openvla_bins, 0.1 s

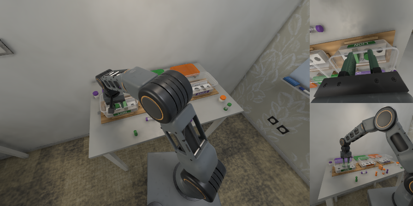R -207 13 650, 0 61 79, -95 24 -19, 34. Base. Head -2 52. Camera 642, 0 -61 -79

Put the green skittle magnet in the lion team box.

138 141 124 128 128 128 91 128 128 128 128 128
